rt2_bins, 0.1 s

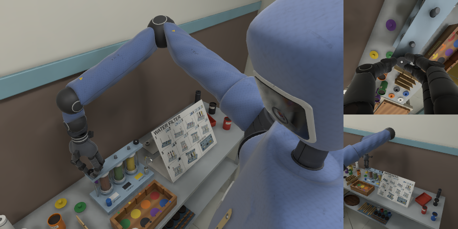R 722 -149 1065, 0 0 -100, -97 -22 0, 17, tips 0 -20 176, 15 19 177, -15 19 177. Base. Camera 148 288 1822, 33 -74 -58, -91 -42 2

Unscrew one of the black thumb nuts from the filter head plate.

0 128 129 128 128 128 165 251 128 128 128 128 128 128 128 128 128 128 128 128
